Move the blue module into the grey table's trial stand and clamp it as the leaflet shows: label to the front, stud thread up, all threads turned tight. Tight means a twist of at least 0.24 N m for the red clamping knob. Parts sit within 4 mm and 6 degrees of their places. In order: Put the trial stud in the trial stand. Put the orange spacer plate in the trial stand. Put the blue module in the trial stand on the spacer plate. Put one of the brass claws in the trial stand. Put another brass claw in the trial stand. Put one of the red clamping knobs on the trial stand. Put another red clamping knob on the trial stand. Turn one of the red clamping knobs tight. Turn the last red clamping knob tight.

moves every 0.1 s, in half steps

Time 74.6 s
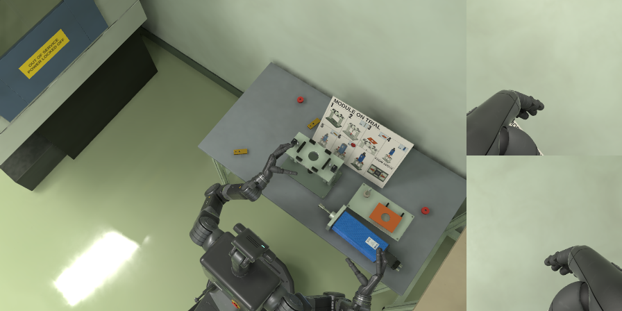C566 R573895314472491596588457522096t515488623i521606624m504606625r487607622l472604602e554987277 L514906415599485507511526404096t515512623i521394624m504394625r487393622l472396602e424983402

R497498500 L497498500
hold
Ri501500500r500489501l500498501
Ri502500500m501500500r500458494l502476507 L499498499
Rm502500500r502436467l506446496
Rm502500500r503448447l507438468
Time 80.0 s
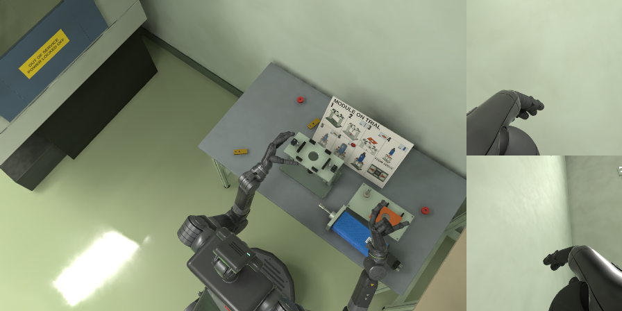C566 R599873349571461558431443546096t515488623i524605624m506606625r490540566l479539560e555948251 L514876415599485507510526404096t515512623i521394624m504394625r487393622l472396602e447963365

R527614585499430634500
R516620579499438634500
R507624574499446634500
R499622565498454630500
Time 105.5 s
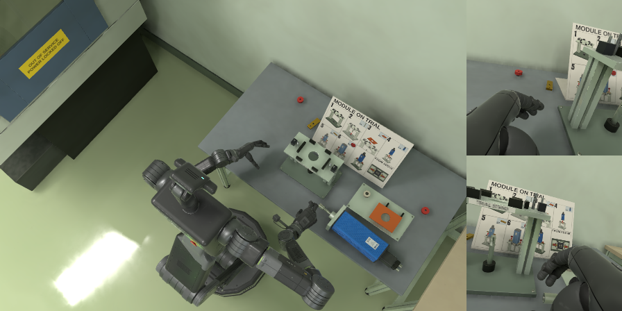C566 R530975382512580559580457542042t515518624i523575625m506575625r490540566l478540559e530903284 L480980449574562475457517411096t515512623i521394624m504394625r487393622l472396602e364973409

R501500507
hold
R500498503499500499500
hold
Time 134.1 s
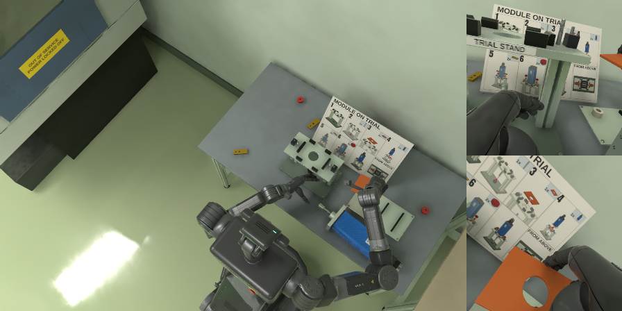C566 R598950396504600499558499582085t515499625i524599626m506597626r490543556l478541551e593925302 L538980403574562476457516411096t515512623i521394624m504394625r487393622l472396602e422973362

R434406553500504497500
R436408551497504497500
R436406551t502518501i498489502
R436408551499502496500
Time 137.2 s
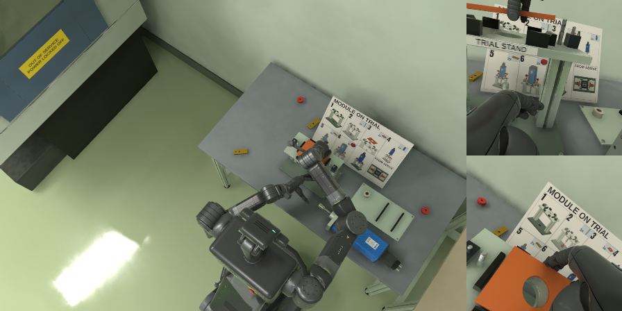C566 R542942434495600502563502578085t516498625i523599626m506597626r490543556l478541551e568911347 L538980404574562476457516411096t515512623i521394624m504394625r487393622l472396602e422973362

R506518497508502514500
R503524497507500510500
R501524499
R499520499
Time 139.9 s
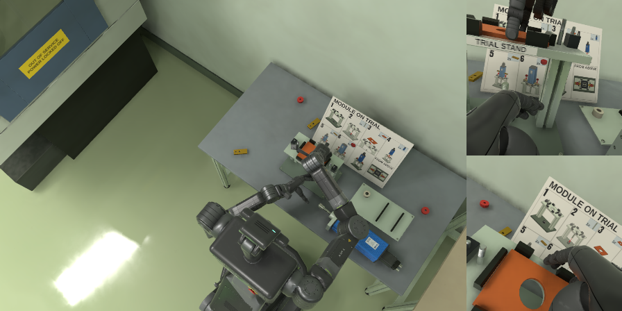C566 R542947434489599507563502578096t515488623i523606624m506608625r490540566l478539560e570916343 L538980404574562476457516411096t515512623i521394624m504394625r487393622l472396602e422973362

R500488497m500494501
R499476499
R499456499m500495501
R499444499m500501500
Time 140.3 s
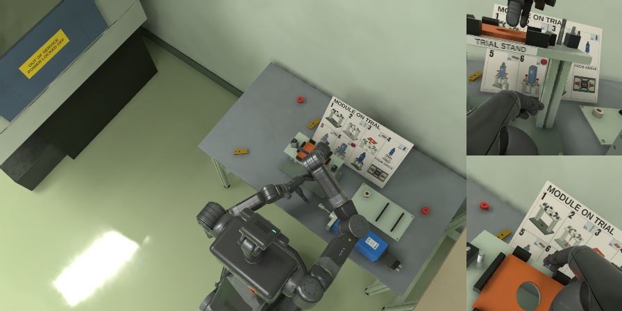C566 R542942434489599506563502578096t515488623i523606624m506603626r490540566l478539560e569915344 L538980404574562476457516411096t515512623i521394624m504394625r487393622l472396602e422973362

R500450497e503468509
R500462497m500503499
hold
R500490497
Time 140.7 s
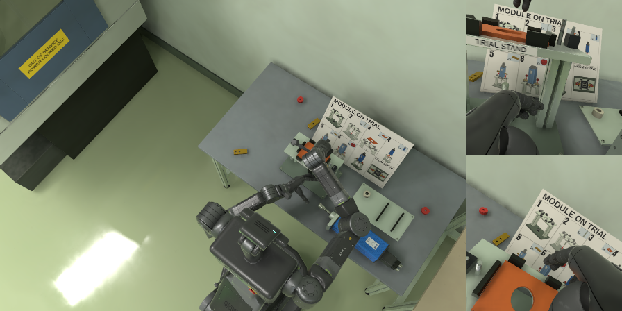C566 R542936434489599506563502578096t515488623i523606624m506606625r490540566l478539560e570910345 L538980404574562476457516411096t515512623i521394624m504394625r487393622l472396602e422973362

hold
hold
Lm500501500
Li498500500m500515500r500508501l500501501
Li496500500m500547485r500538496l502520507
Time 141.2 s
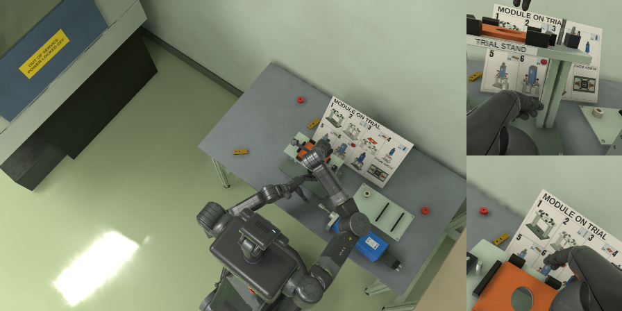C566 R542936434489599506563502578096t515488623i523606624m506606625r490540566l478539560e570910345 L538980404574562476457516411096t515512623i520394624m504403625r487398622l472397603e422973362

Li495500500m501556465r502563471l505552499
Lm502543453r502555450l507563472
Li498500500m502519463r502528451l505543452
Lr501506472
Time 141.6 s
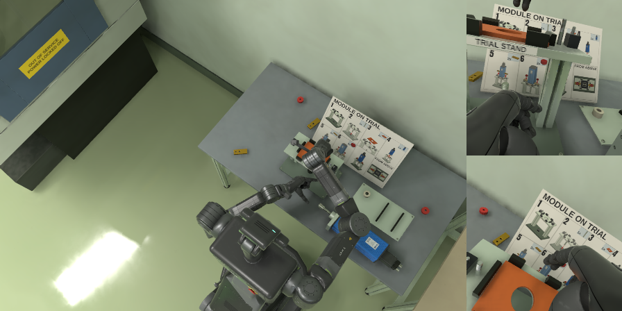C566 R542936434489599506563502578096t515488623i523606624m506606625r490540566l478539560e570910345 L538980404574562476457516411072t515512623i516396624m506456578r489460572l479462571e422973362

Ll500500481
Lr500499497
Lr500500498l501500498
Rr500500503l501499501
Ri499500500m499500500r499501525l502497513 Lr500500499
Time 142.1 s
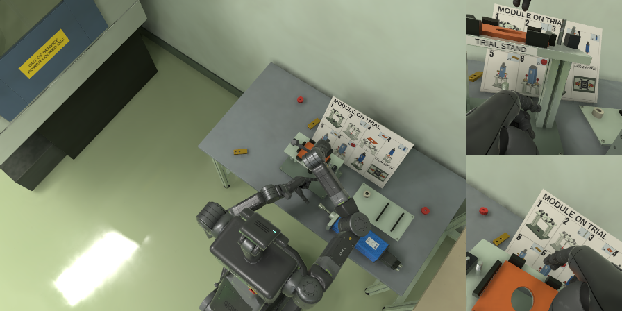C566 R542936434489599506563502578096t515488623i523606624m506606625r490540566l479539560e570910345 L538980404574562476457516411072t515512623i516395624m506457575r490460566l479461560e422973362

Ri498500500m498500500r496526551l499509538
Ri498500500r497554552l493540547
Rr498564530l491566528
Rl494556506
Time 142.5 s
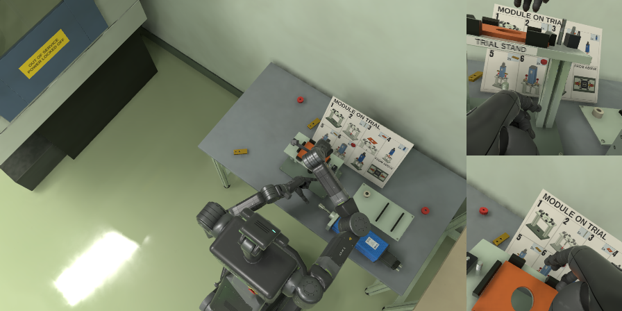C566 R542936434489599506563502578096t515488623i521606624m504606625r487587624l473573609e570910345 L538980404574562476457516411072t515512623i516395624m506457575r490460566l479461560e422973362

Rr501520498l498528495
Rl501507497
R507492496t500505501i500495501m500494500r500496499l501499501 L501496496501500501500t500495501i500505501
R519484490t500510501i500490501r500491499l501498501 L506494492503502506500t500489501i500511501e506500509
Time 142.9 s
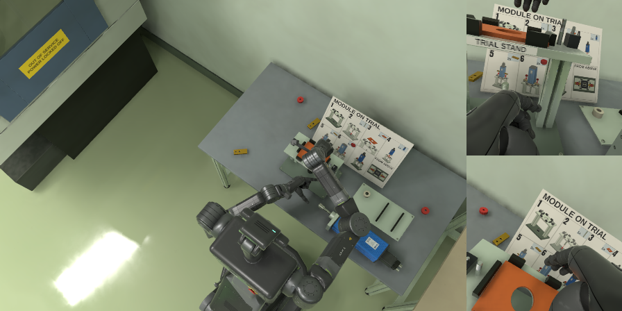C566 R542936434489599506563502578096t515489623i521605625m504605625r488605622l472601604e570910345 L538980404574562476457516411070t515511623i516396624m506457575r490460566l479461560e422973362

R538468482503500500500t500508501i500493501m500494500r500495500 L513490482504504513500t500489501i500511501e512498521
R557452473t500505500i500495500m500494500r500496500l500497502 L520486472507506521500t500487500i500513500e522498534
R577438464503500500500t500504500m500497500 L525480465511508528500t500488500i500513500e536496543
R587428460504500501500t500511501i500494500m500496500 L529478458512508533500i499506500e547494552
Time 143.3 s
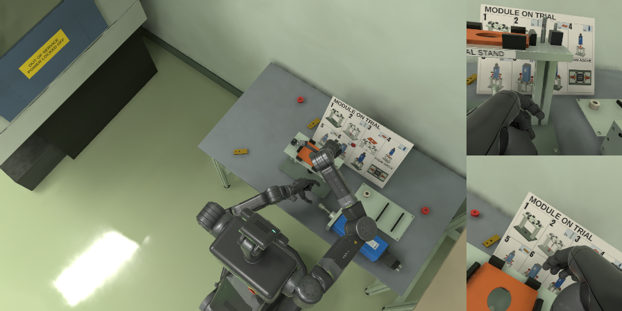C566 R552928430489599507563501578084t515498624i521596625m504597625r488597622l472597606e577907340 L541978399565572476452515414046t515496624i516412625m506457575r490460566l479461560e426973367

R590428458506500500500t500499500i499500500m500499500 L530478457514508534500t500488500i500512500m500500498r500500499l500500499e558490558
R587430458t500497500i500501500 L532480455512510536500t500498500i500503500m500500499r501500500e567486558
R584444452504500499500 L535486455512510536500t500495500i500506500e577480556
R579464443504500501500 L540492455512510533500t500501500i500498500m500500501r500500501e584474552
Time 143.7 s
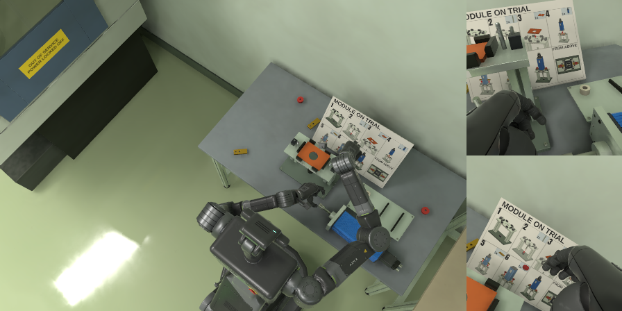C566 R569915422489599511563499578082t515498625i521595625m504596625r488597622l472597606e586902331 L546975391546587480444510418035t515488624i515420625m506457573r491460566l479461559e438970378

R573494429504502504500 L546502453514510534500e591468548
R565520418504502504500 L552508453514512534500t500501500e597468531
R561540408504500504500 L552512453514510534500e599470510
R557548403503500506500 L550514457512510530500
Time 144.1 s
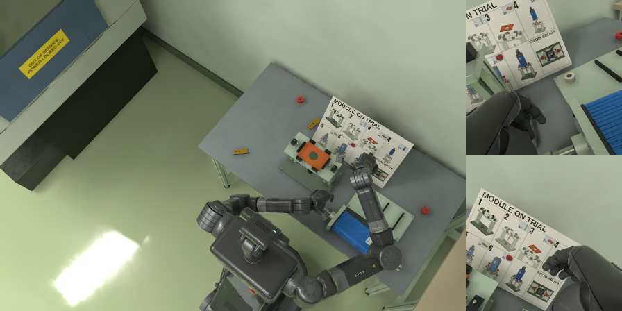C566 R582918407487598514563497577083t515498624i521595625m504596625r488597622l472597606e595907314 L555978383524596486437504422035t515488624i515419625m506457574r490460566l479461559e456964384

R555548405504500507500 L540510464510508524500
R554548406503500506500 L527506474507506518500e554476498
R554548406503500506500 L513502485505504511500e534480506
R555548408503500506500 L506500494
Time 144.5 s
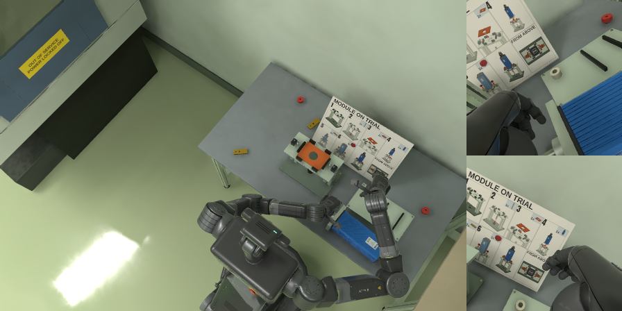C566 R593928388483597516563498577083t515498624i521595625m504596625r488597622l472597606e599913291 L561979377510599491434500425035t515488624i515419625m506457574r490460566l479461559e468960383

R555550408503500506500
R555550408503500506500
R555550405504500507500
R555548405504500507500
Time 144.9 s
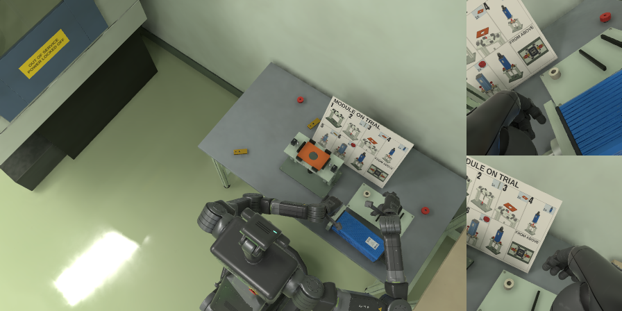C566 R604938371479596519563499577083t515498624i521595625m504596625r488597622l472597606e597914267 L561980377509599491433500425035t515488624i515419625m506457574r490460566l479461559e468959383

R558550405504500504500
R557548406504500504500
R557550406503500506500
R555550408504502507500
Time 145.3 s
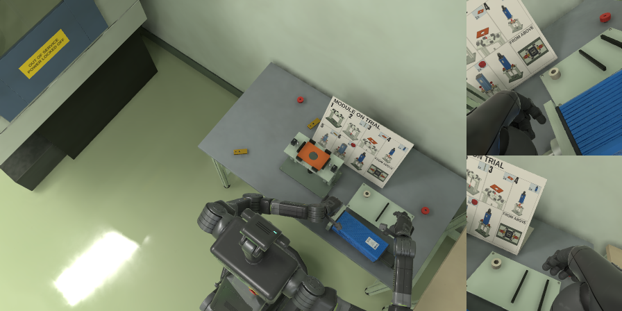C566 R615947352475595521563499577083t515498624i521595625m504596625r488597622l472597606e592907247 L561980377509599491433500425035t515488624i515419625m506457574r490460566l479461559e468959383

R550556410504502507500
R540566414503502506500
R524576421503502506500
R508588428503504506500
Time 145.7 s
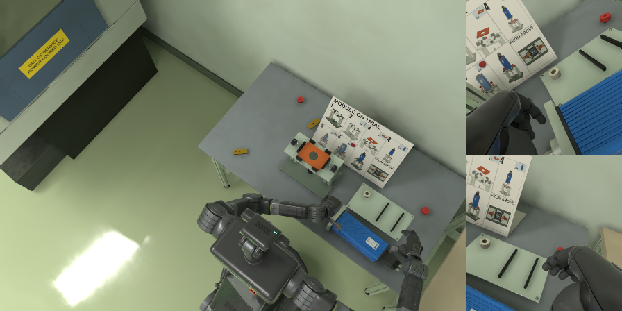C566 R623960336472593524564500577083t515498624i521595625m504596625r488597622l472597606e588897237 L561980377509599491433500425035t515488624i515419625m506457574r490460566l479461559e468959383

R498594435503504506500
R494594439503504506500
R494578450503504503500
R495558463501504501500
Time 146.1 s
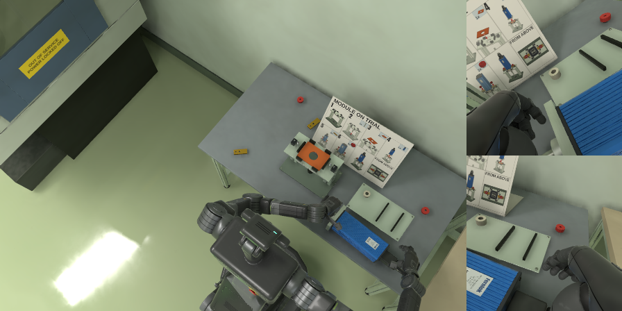C566 R623977324469591527566500575083t515498624i521595625m504596625r488597622l472597606e587895235 L561980377509599491433500425035t515488624i515419625m506457574r490460566l479461559e468960383

R496536479
hold
hold
hold
hold
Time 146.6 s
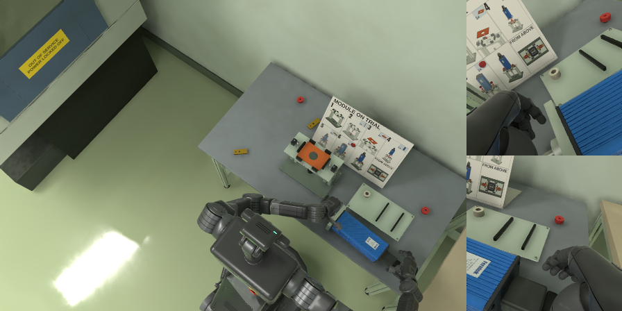C566 R622982321469591528567500574083t515498624i521595625m504596625r488597622l472597606e587896235 L561980377509599491433500425035t515488624i515419625m506457574r490460566l479461559e468960383

hold
R499498504
R496498507
hold
hold
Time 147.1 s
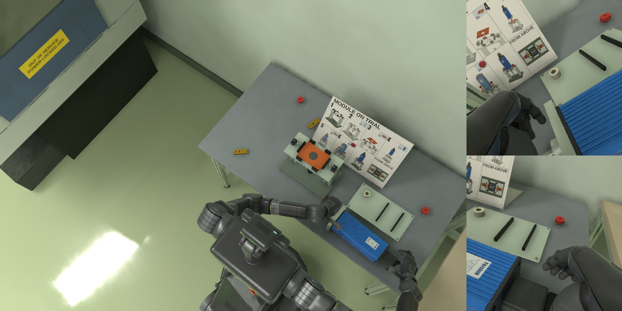C566 R622982322469591528567500574083t515498624i521595625m504596625r488597622l472597606e587896235 L561980377509599491433500425035t515488624i515419625m506457574r490460566l479461559e468960383

hold
R494504506501500501500 L497508500e499498504
R491512508 L496520499e497498511
R487526513501498501500 L494534500e493496515
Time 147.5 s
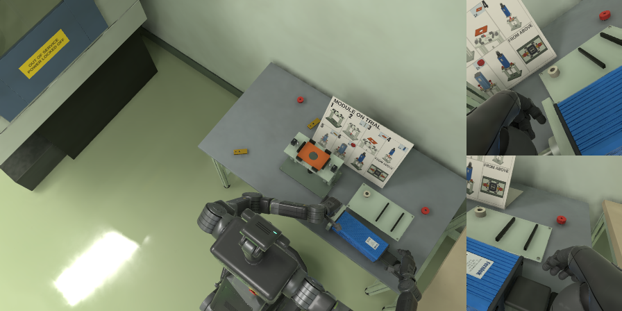C566 R621984322468591528567500574083t515498624i521595625m504596625r488597622l472597606e587897235 L561982377509599491433500425035t515488624i515419625m506457574r490460566l479461559e467959384

R486534517 L497542500e493500510
R484538518 L499546499500500500500
R484538515 L500546497
R486536514 L503536497
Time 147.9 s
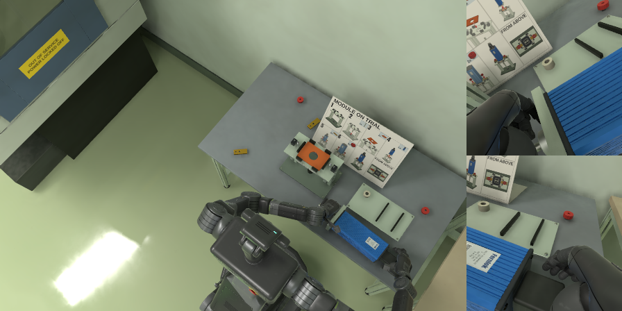C566 R619991325468590528566500575083t515498624i521595625m504596625r488597622l472597606e587903237 L561991376509599491433500425035t515488624i515419625m506457574r490460566l479461559e465960385

R484536512 L501526499
R487528513 L501514499
R490520510
hold
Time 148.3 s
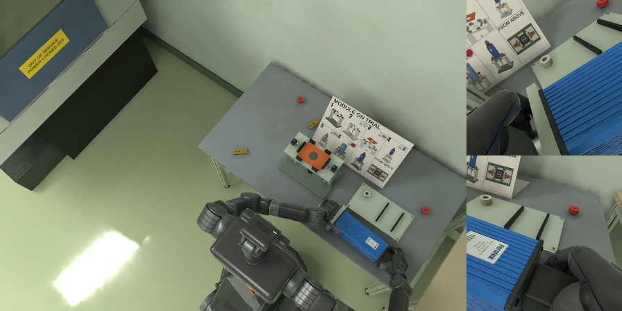C566 R617997327468590528566500575083t515498624i521595625m504596625r488597622l472597606e587908239 L562993376510599492433500425035t515488624i515419625m506457573r490460566l479461559e465961384

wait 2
Lm500500502
hold
R499498499 Lm500500503
R499500499
hold
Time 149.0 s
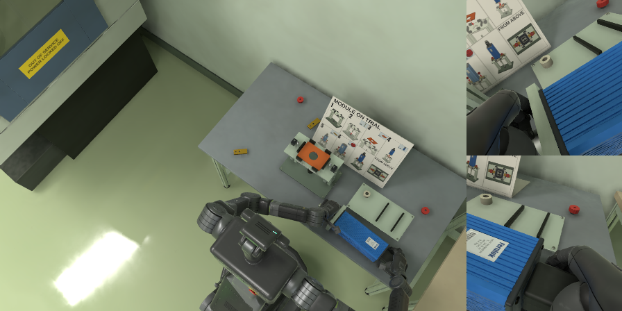C566 R617997327468590528566500575083t515498624i521595625m504596625r488597622l472597606e587909239 L562993376510599492434500425035t515488624i515419625m506457573r490460566l479461559e465961384

Lm500499503
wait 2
Rt500505500i500495500m500495500r500495500l500499501 L497504500t500495500i500505500m500499501
Lm500500501
Ri500495500m500495500r500495500l500498501 Lt500495500i500505500
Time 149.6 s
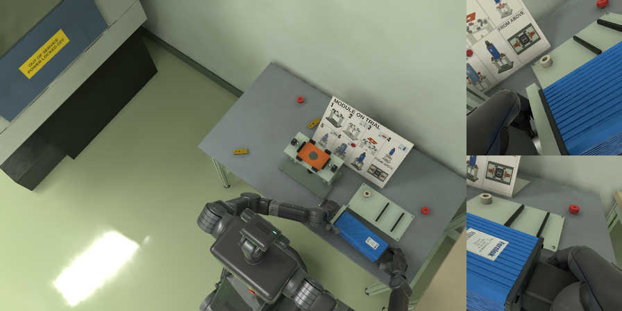C566 R617997327468590528566500575074t515502625i521591625m504592625r488592622l472595607e587909239 L561993376510599492433500425030t515484624i515423625m506456573r490460566l479461559e465961384

Rt500504500i500495500m500495500r500495500l500495502 Lt500496500i500505500
Rt500504500i500495500m500495500r500495500l500495502 Lt500496500i500505500
Rt500504500i500495500m500495500r500495500 Lt500496500i500504500
Rt500504500i500495500m500495500r500495500l500496501 Lt500496500i500504500
